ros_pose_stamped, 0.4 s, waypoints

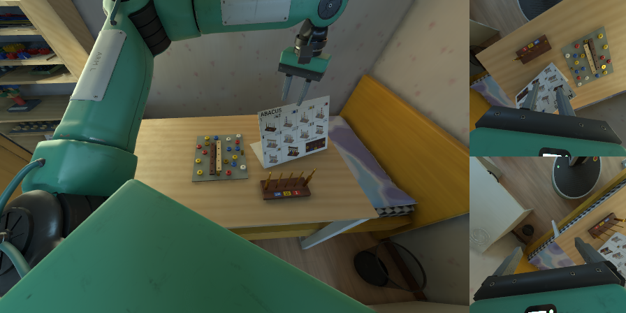R 375 -418 463, 0 0 -100, 0 100 0, 110. L 585 74 401, 0 0 -100, 11 99 0, 37. Base. Head 27 51. Camera 123 33 658, 56 29 -78, 45 -89 0
right_pose: {position: {x: 0.3755, y: -0.4181, z: 0.4630}, orientation: {x: 0.000, y: -1.000, z: -0.001, w: 0.001}}
right_gripper: {position: 0.1100}
left_pose: {position: {x: 0.5854, y: 0.0743, z: 0.4010}, orientation: {x: -0.056, y: -0.998, z: -0.002, w: 0.001}}
left_gripper: {position: 0.0366}
base: {forward: 0.0000, left: 0.0000, turn_left: 0.000}
head: {pan: 0.470, tilt: 0.889}

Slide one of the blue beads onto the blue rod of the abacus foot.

right_pose: {position: {x: 0.3752, y: -0.4183, z: 0.4631}, orientation: {x: 0.000, y: -1.000, z: 0.000, w: 0.001}}
left_pose: {position: {x: 0.5972, y: 0.1645, z: 0.2881}, orientation: {x: -0.200, y: -0.980, z: -0.002, w: 0.002}}
left_gripper: {position: 0.0367}
base: {forward: -0.0001, left: 0.0001, turn_left: 0.000}
head: {pan: 0.467, tilt: 0.888}
